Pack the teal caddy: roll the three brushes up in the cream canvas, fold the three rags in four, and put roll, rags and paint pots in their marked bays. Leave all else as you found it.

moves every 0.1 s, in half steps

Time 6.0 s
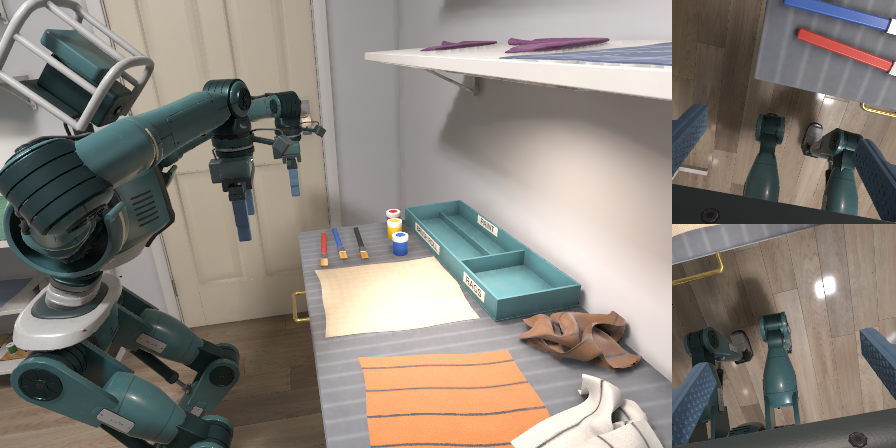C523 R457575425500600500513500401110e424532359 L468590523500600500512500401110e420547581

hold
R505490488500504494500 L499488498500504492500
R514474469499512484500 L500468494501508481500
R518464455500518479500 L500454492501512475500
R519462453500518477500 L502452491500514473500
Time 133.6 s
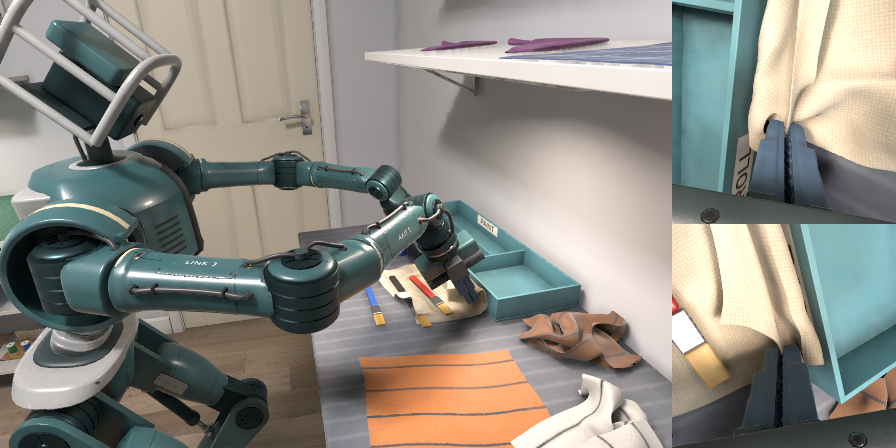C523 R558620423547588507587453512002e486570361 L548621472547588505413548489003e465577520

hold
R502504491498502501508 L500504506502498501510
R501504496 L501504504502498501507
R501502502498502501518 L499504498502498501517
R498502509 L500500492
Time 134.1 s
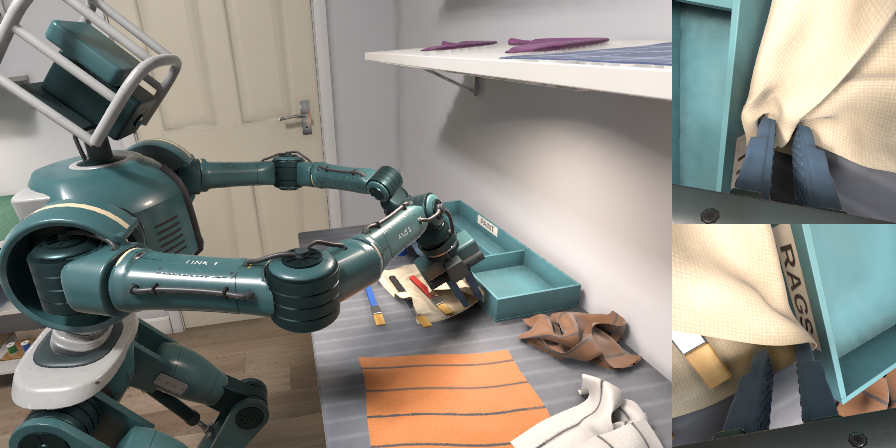C523 R558621424546588506588453512022e486570361 L548622472547588506413547488019e465577519

hold
hold
hold
hold
R494488500499500504500 L493488498499500504500
R487476500499500511500 L489476497499500511500
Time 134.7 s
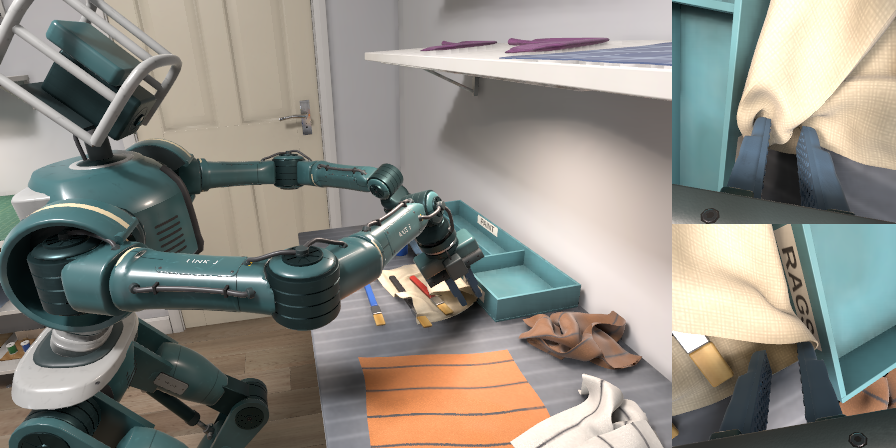C523 R557619424544590505589455512022e486569362 L547620472544589506411545488022e465576519

R487468498500500513500 L487470498498502513500
R487470498499500511500 L485472498498500513500
R485472498499500511500e502476506 L485472500497500511500e501490498
R482470497498500513505 L484472501497500511503e505480496
R467466487498500515500 L467466508498500515500e497474511
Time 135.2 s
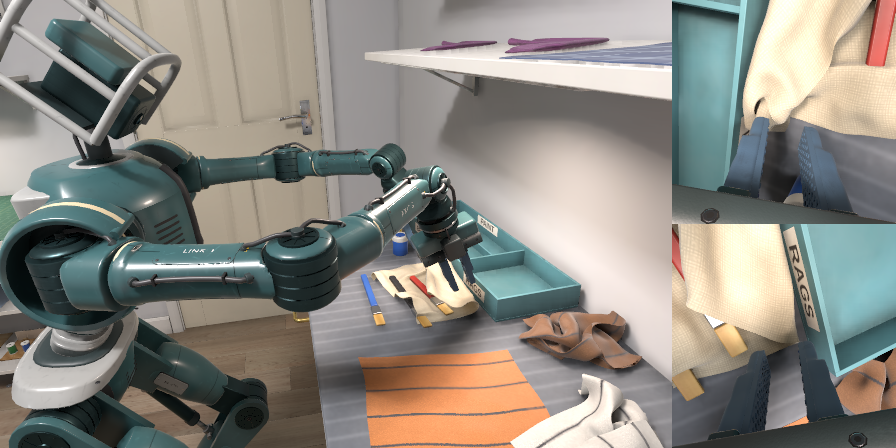C523 R552611423533594504593466512027e486564363 L543612472533594504407534488025e466572518

R451462477499500517508 L448458515498500515503e490474528
R443458471497500518500 L439456520498500515500e484480536
R442458473497500518505 L439456520498500515503
R441460471497500520500 L439456520498500515500
R446462472497500518500 L443458519498500515500
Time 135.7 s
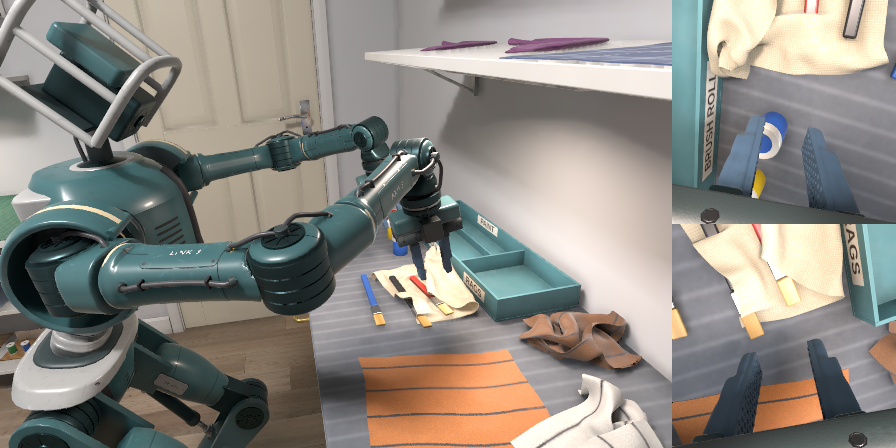C523 R537600415517598502598482513036e484559355 L526600477520598502403520488030e463566526

R466476483497500511500 L466474512
L488492503
hold
hold
R513524509500492506497 L504524486500500508490
